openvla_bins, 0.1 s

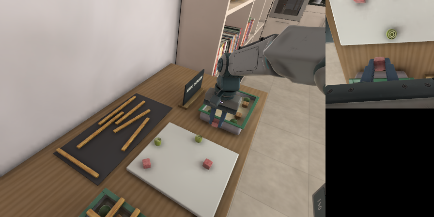R 195 49 685, -4 79 62, -86 -35 38, 23. Base. Camera 537, 4 -79 -62

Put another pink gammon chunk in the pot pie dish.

138 118 140 127 131 130 47 128 128 128
